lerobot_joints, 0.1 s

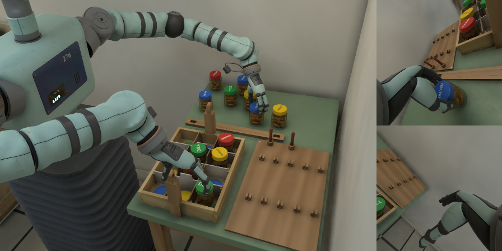R joints 95 67 -86 116 -140 79 -124, 508 -169 1069, -1 0 -100, 100 0 -1, 81, tips 13 -10 103, 18 89 104, 3 90 105. L joints 44 66 -47 72 119 -57 -29, 546 380 898, 0 0 -100, -71 70 0, 52, tips 13 -8 104, 18 -73 105, 3 -72 105. Torso joints 298. Base. Camera 746 -618 1624, -34 71 -62, 93 36 -9
{"right_j1.pos": 95.1, "right_j2.pos": 67.0, "right_j3.pos": -86.3, "right_j4.pos": 116.1, "right_j5.pos": -139.9, "right_j6.pos": 78.9, "right_j7.pos": -123.6, "right_grip.pos": 100, "right_thumb_x.pos": 12.6, "right_thumb_y.pos": -10.3, "right_thumb_z.pos": 103.3, "right_index_x.pos": 17.8, "right_index_y.pos": 89.0, "right_index_z.pos": 104.3, "right_middle_x.pos": 3.4, "right_middle_y.pos": 89.6, "right_middle_z.pos": 105.3, "left_j1.pos": 44.3, "left_j2.pos": 66.1, "left_j3.pos": -46.8, "left_j4.pos": 72.1, "left_j5.pos": 118.5, "left_j6.pos": -57.4, "left_j7.pos": -29.3, "left_grip.pos": 64, "left_thumb_x.pos": 12.5, "left_thumb_y.pos": -7.8, "left_thumb_z.pos": 104.4, "left_index_x.pos": 17.9, "left_index_y.pos": -72.6, "left_index_z.pos": 105.5, "left_middle_x.pos": 3.1, "left_middle_y.pos": -71.7, "left_middle_z.pos": 105.5, "t1.pos": 298.0, "forward.pos": 0.0, "left.pos": 0.0, "turn_left.pos": 0.0}

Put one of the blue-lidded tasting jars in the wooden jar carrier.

{"right_j1.pos": 95.1, "right_j2.pos": 67.0, "right_j3.pos": -86.3, "right_j4.pos": 116.1, "right_j5.pos": -139.9, "right_j6.pos": 78.9, "right_j7.pos": -123.6, "right_grip.pos": 100, "right_thumb_x.pos": 12.6, "right_thumb_y.pos": -10.3, "right_thumb_z.pos": 103.3, "right_index_x.pos": 17.8, "right_index_y.pos": 89.0, "right_index_z.pos": 104.3, "right_middle_x.pos": 3.4, "right_middle_y.pos": 89.6, "right_middle_z.pos": 105.3, "left_j1.pos": 44.1, "left_j2.pos": 65.6, "left_j3.pos": -46.8, "left_j4.pos": 71.5, "left_j5.pos": 118.3, "left_j6.pos": -57.2, "left_j7.pos": -29.8, "left_grip.pos": 54, "left_thumb_x.pos": 12.5, "left_thumb_y.pos": -11.5, "left_thumb_z.pos": 104.4, "left_index_x.pos": 17.9, "left_index_y.pos": -67.6, "left_index_z.pos": 105.4, "left_middle_x.pos": 3.1, "left_middle_y.pos": -66.7, "left_middle_z.pos": 105.5, "t1.pos": 298.0, "forward.pos": 0.0, "left.pos": 0.1, "turn_left.pos": 0.0}
